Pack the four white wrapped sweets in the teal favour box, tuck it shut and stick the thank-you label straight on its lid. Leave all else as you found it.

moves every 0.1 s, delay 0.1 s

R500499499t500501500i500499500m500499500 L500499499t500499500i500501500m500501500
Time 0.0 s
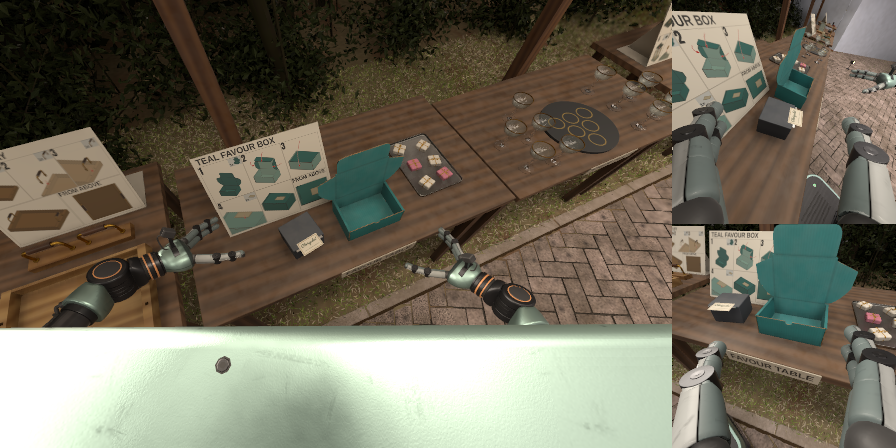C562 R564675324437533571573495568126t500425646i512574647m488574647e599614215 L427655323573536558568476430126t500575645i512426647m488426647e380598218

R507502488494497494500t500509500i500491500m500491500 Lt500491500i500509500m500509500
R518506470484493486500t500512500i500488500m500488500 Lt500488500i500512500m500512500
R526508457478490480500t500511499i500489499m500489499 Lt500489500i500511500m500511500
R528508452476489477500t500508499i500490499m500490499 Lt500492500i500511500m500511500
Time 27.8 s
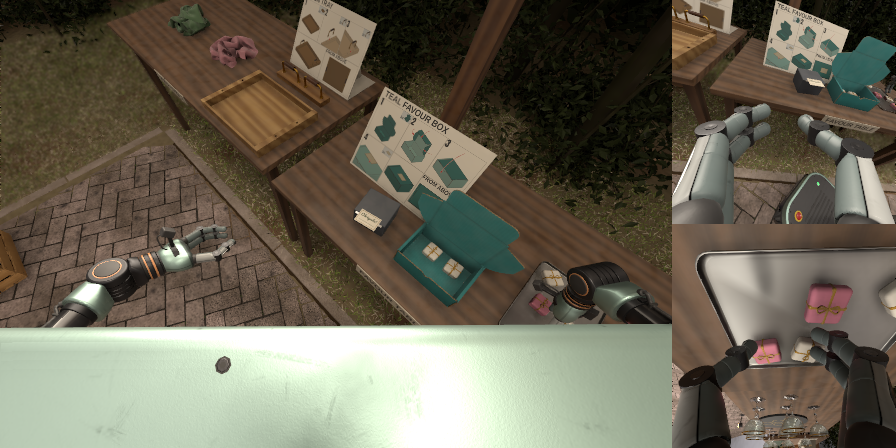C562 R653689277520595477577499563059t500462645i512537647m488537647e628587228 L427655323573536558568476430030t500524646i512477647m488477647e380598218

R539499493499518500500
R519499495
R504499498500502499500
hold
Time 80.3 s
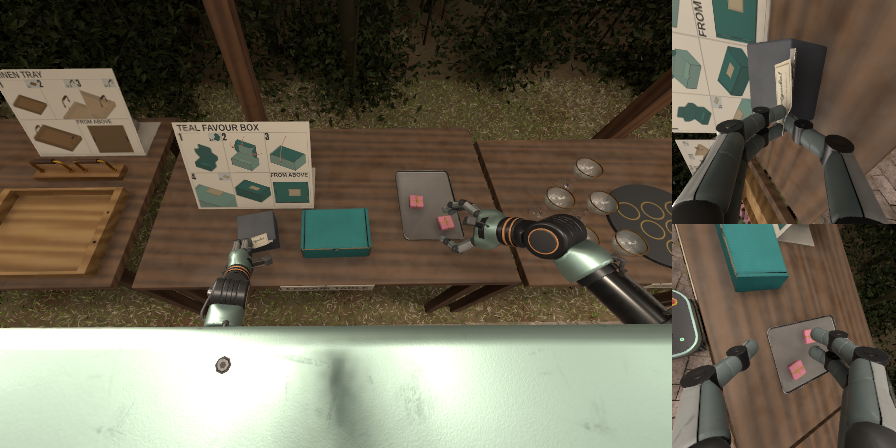C562 R571650331458576550522455587057t500462645i512537647m488536647e624593229 L432679329483567572515574435000t500507645i512495646m488494646e444623209

L497457531484493495500
L498466532482493495500
L499480522488495496500
L499492508
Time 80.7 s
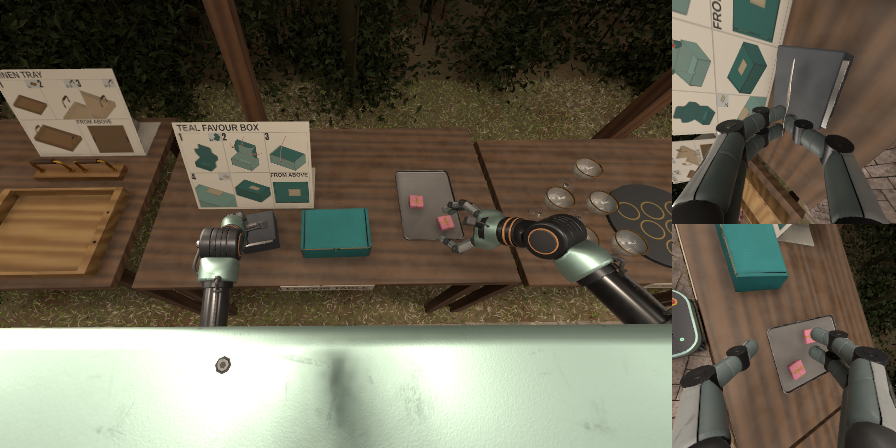C562 R571650330458576550522455587057t500462645i512537647m488536647e624593228 L431666340482581556526559423000t500507645i512495646m488494646e444628228

Lt500491496i500507497m500506498
L499499496500500500500
hold
B500499499
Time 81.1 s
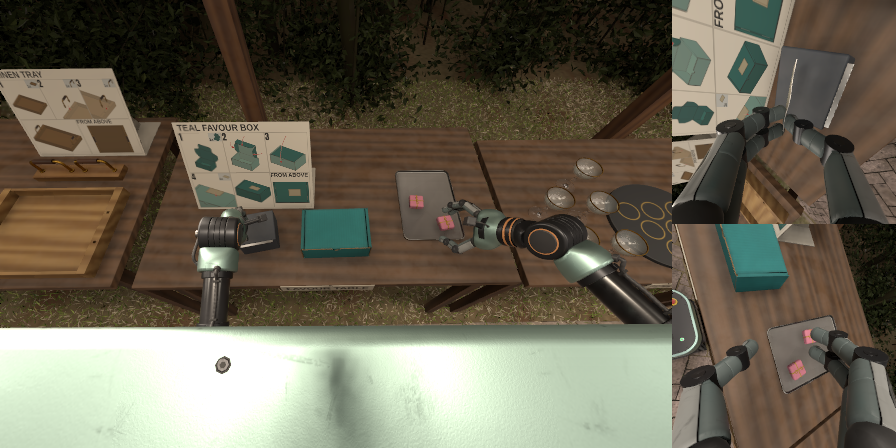C562 R571650331458576550522455587057t500462645i512537647m488536647e624593229 L431666340482582555526558423000t500507645i512495646m488494646e444628229

B500494490
B499484474
L501498499 B497473456
B495464442
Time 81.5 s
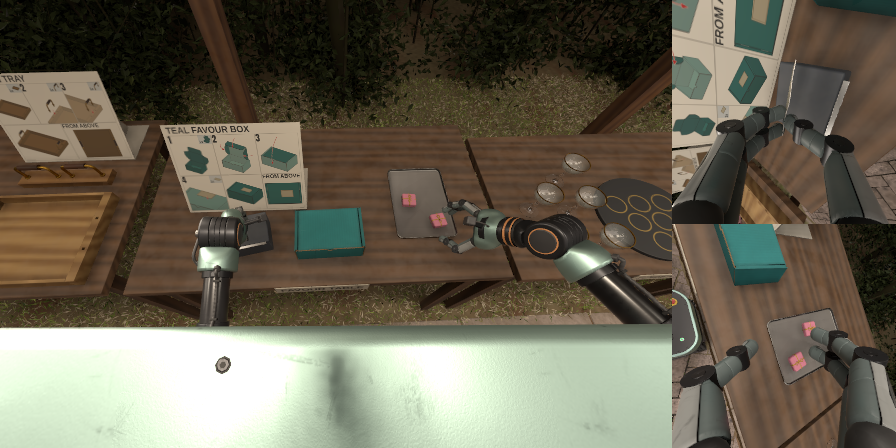C562 R572650330458576549521455587057t500462645i512537647m488536647e627593227 L433666340483582555527557422000t500507645i512495646m488494646e447628228

B495460436
L504498498500500501500 B495460436
B496465443
B497475458
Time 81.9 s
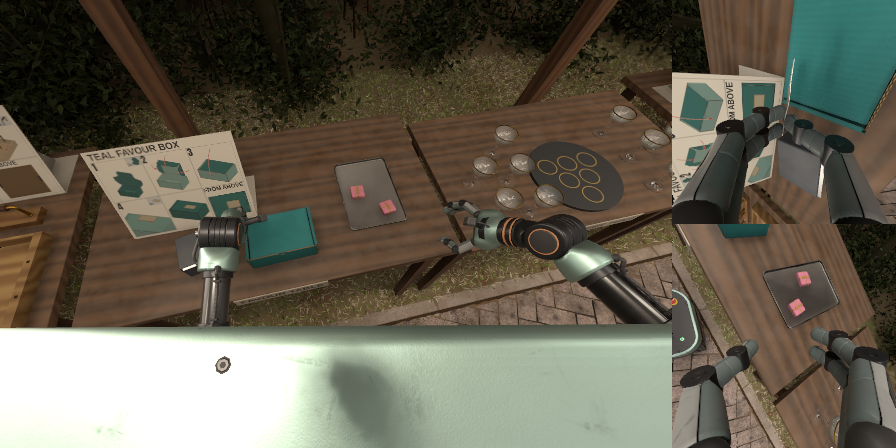C562 R570650330457576550522455587057t500462645i512537647m488536647e621593231 L431665340481582555526558422000t500507645i512495646m488494646e440628228

B498486475
hold
hold
hold
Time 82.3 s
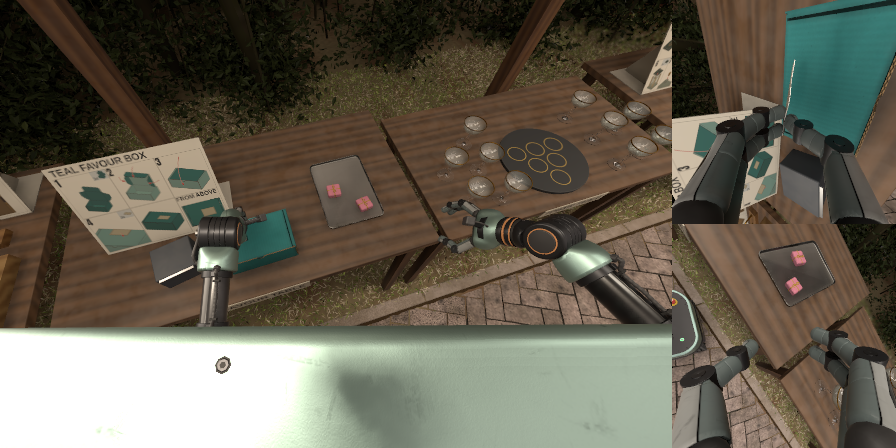C562 R570650331457576550522455587057t500462645i512537647m488536647e624594229 L431666340482582555526558422000t500507645i512495646m488494646e443628230

hold
hold
hold
hold
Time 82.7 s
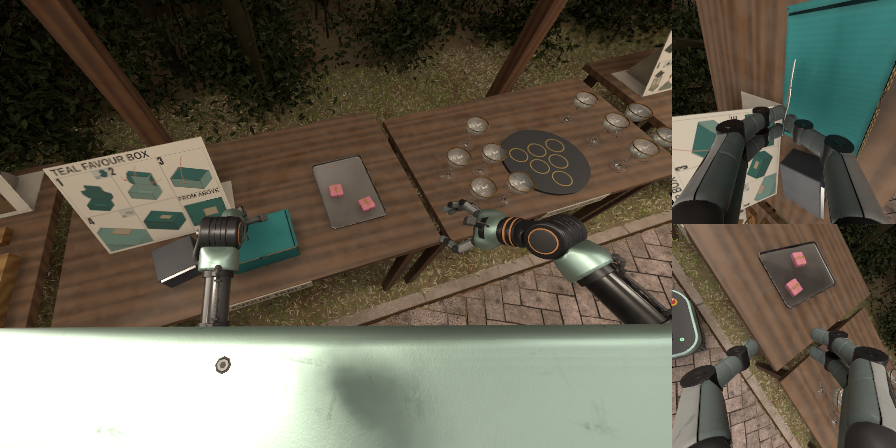C562 R571650331457576550522455587057t500462645i512537647m488536647e624593228 L431666340482582555526558422000t500507645i512495646m488494646e444628229

hold
hold
hold
L498515501501504494500
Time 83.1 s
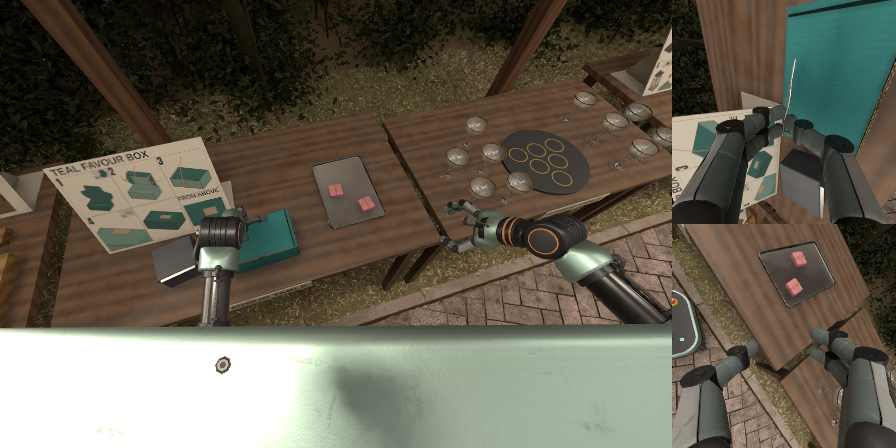C562 R571650331458576550522455587057t500462645i512537647m488536647e625593228 L432666340482582555526558422000t500507645i512495646m488494646e445628229

L497529502501507489500
L495530501499505491500
L496522501496502495500
L499513498491501495500i500508496m500505498
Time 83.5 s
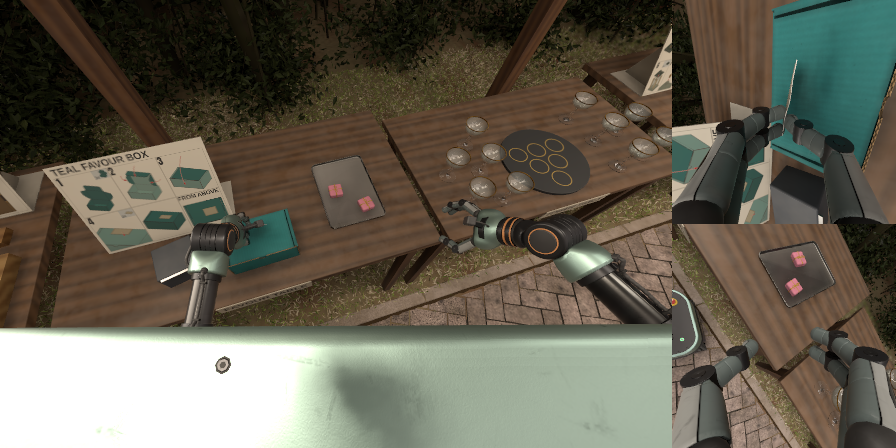C562 R571650331458576550522455587057t500462645i512537647m488536647e625593228 L431676341494583555527554420000t500507645i512495646m488494646e434628229

L502508494485500494500
L502504492481500494500
L502505493479500493500
L500505496478500493500
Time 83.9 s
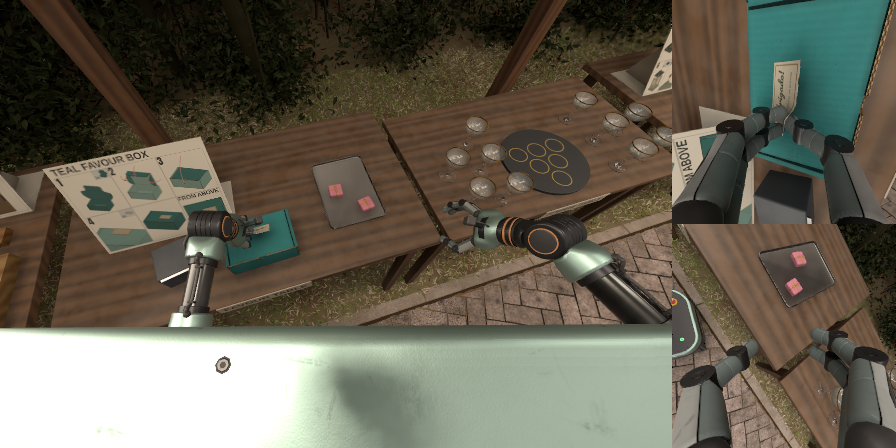C562 R571650331457576550522455587057t500462645i512537647m488536647e624593228 L432680338502595532531529409000t500507646i512495645m488494646e430628240

L499505498478500493500
L499504499477500492500
L499503499478500492500
L500501499486500495500
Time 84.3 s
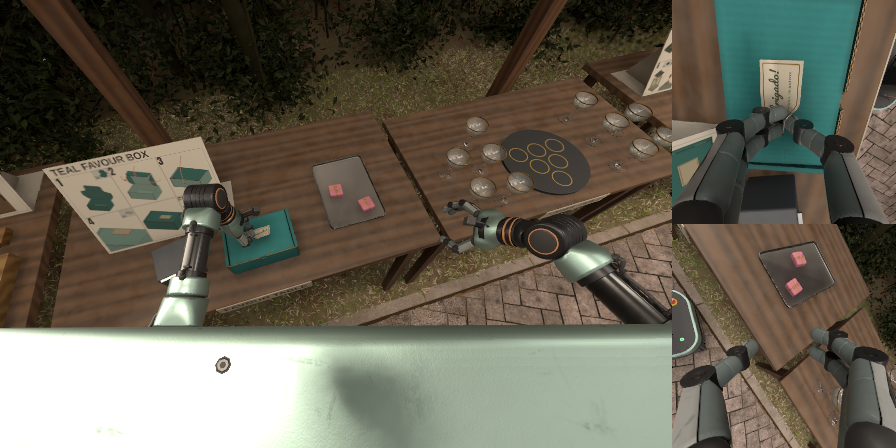C562 R571650330458576550522455587057t500462645i512537647m488536647e624593228 L432682337513599500532496405000t500508646i512495645m488494646e427626257

hold
L500501498
hold
Lt500492496i500505498m500504499
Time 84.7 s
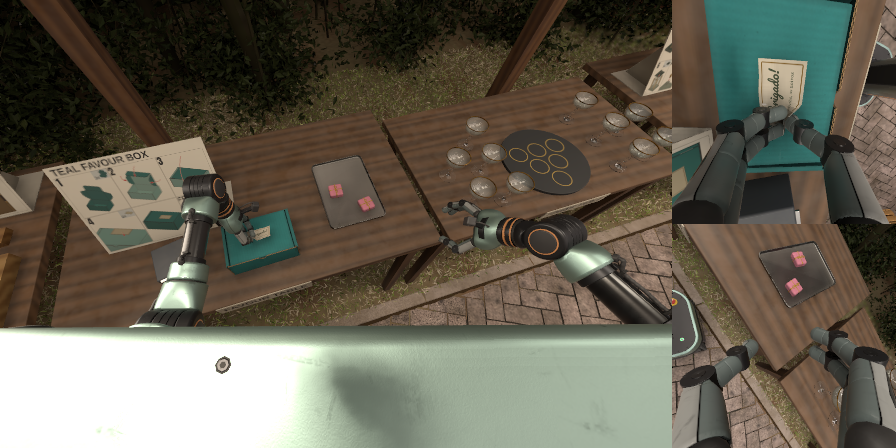C562 R571650330458576550522455587057t500462645i512537647m488536647e625593228 L432682337515599496532491406000t500508646i512495645m488494646e426625260

L500501499499500502500t500497499i500502499m500501500
L500501500499501504500t500501500i500499500m500499500
L500501500498501506500t500502500i500498500m500497500
L500501500498501506500t500503500i500496500m500496500
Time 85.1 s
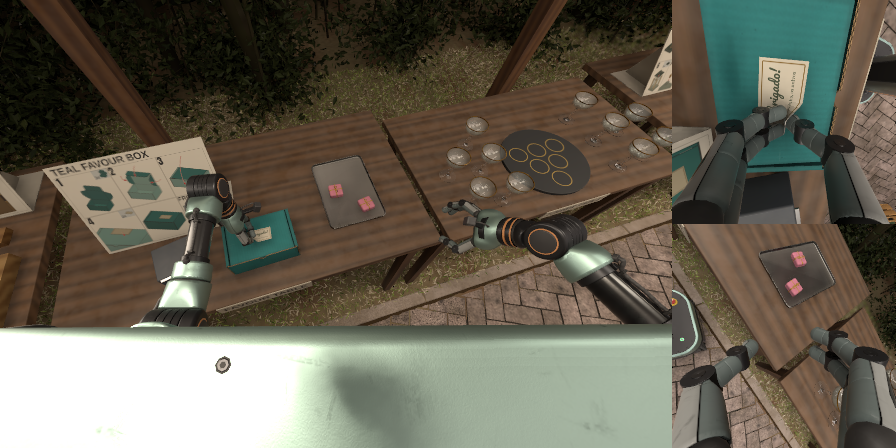C562 R571650330458576550522455587057t500462645i512537647m488536647e625593228 L432683337510599494532491406000t500510646i512494645m488493646e429625261

L500501500498501506500t500504500i500495500m500495500
L500501500499500506500t500511500i500490501m500488501
L500500500499500505500t500511499i500491501m500487501
L500500499499500503500t500509499m500487501
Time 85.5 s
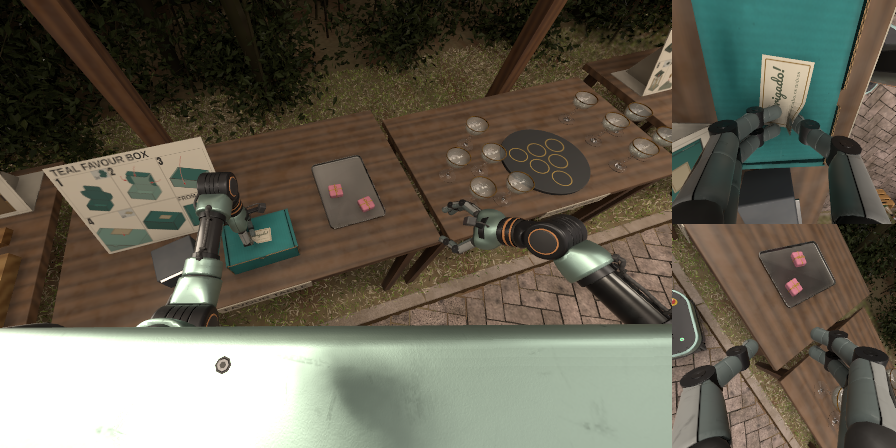C562 R571650330458576550522455587057t500462645i512537647m488536647e624593228 L432684337502600492532492406013t500517646i512487646m488486646e432625262

Lt500506499i500495501
Lt500503499i500496501
Lt500500499i500499501m500498501
Lt500495499i500503499m500503499
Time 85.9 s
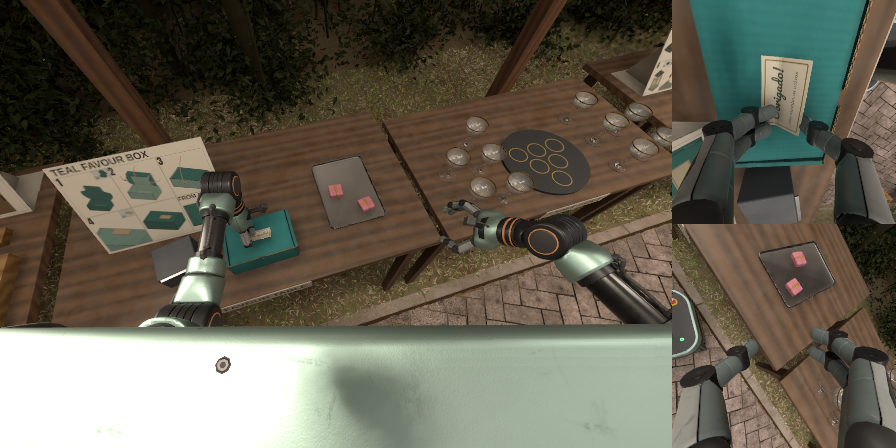C562 R571650330457576550522455587057t500462645i512537647m488536647e624593228 L432683337500600491532491406023t500522644i512484646m488479646e434625263

Lt500491499i500505499m500506499
Lt500491498i500506498m500507498
hold
L500501499500498500500i500503499
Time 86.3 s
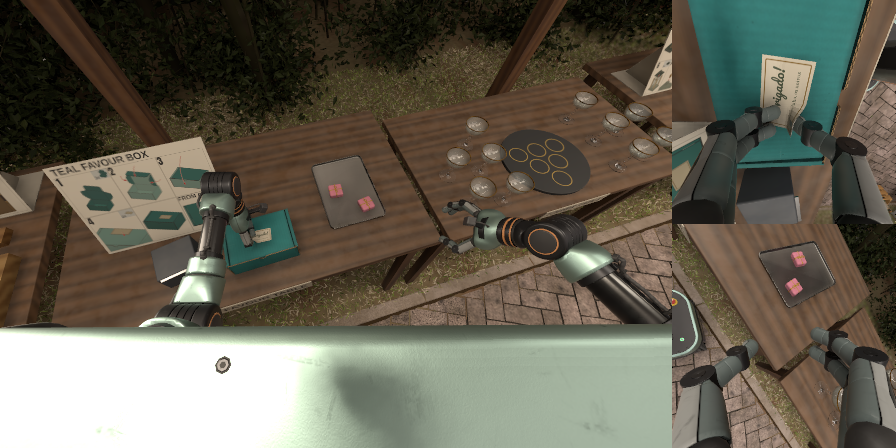C562 R571650330457576550522455587057t500462645i512537647m488536647e624593228 L432684337500600491532491406009t500513643i512490644m488485644e434625263

L500501499500496500500t500500501i500500501m500501501
L500501499500496500500t500502501i500499501m500499501
Lt500503502i500498502m500498502
L500502499
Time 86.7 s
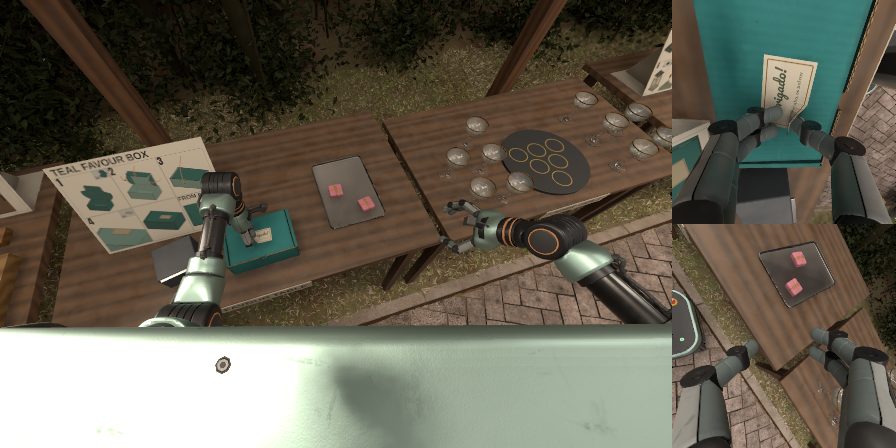C562 R571650330457576550522455587057t500462645i512537647m488536647e624593228 L432684337501600491536491407009t500515644i512491644m488486645e434625263

Lt500502501i500497502
hold
hold
hold
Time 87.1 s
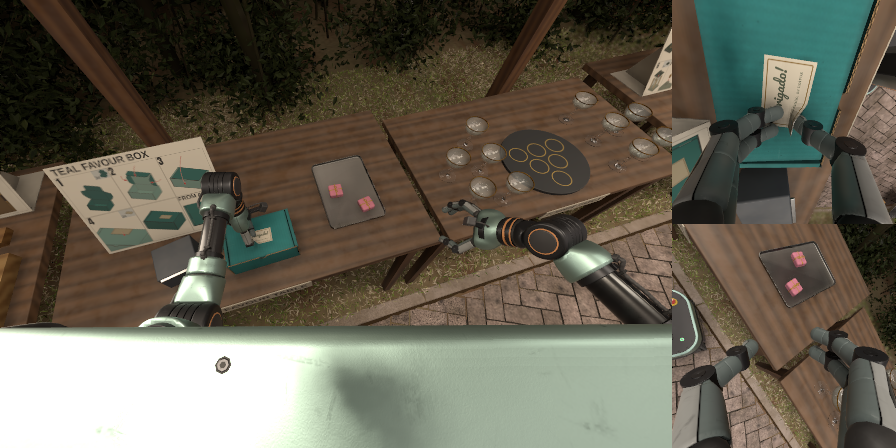C562 R571650331457576550522455587057t500462645i512537647m488536647e624593228 L432684337500600491536492407011t500517645i512491644m488487645e434625263

L501501497499502501500t500501500i500495502m500496501
L503500494498504503500t500506501i500489503m500492502
L505499492497505505500t500510500i500483502m500488501
L505499494497503507500t500511500i500482502m500487501
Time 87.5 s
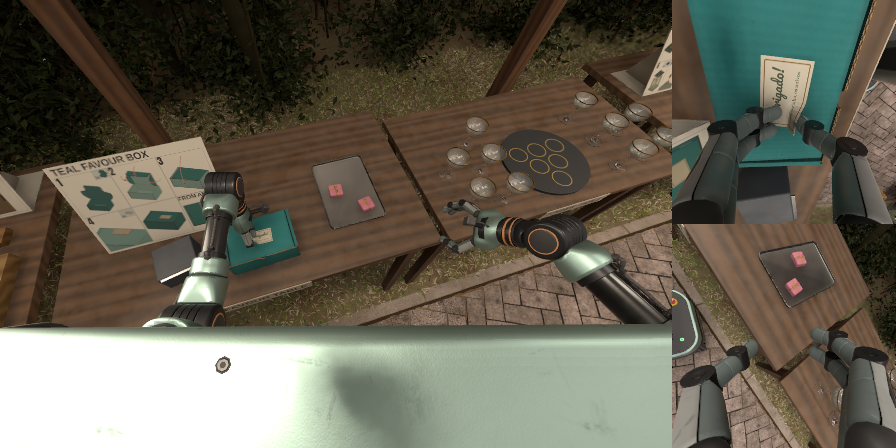C562 R571650330458576550522455587057t500462645i512537647m488536647e625593228 L433684336496599489532491406018t500521646i512488644m488484645e437625262

L505499497498501507500t500510500i500481502m500486502
L506500500i500482503m500488502
L507501502500500498500t500502500i500484503m500496501
L509502503502500493500t500499500i500486502m500501500
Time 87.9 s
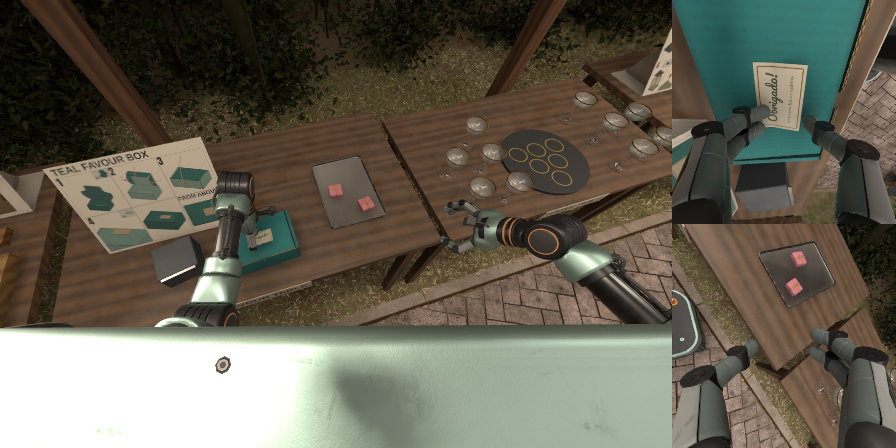C562 R571650331457576550522455587057t500462645i512537647m488536647e624593229 L436683336491599488532492406041t500530646i512475645m488470647e441625264

L512503503502500491500t500499500i500487502
L515502503502500491500i500489502
L515502498501500493500
L513502490i500494502
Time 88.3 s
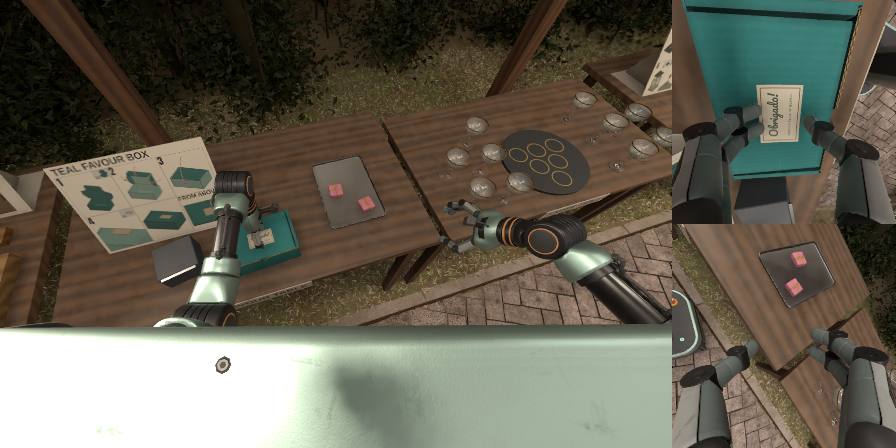C562 R571650331458576550522455587057t500462645i512537647m488536647e625593228 L441683337502600492531492405044t500529646i512466646m488470647e441625262

L509502484i500497502m500504500
L506502481i500499502
L501502483i500501501m500506499
L493502486i500503501m500507499
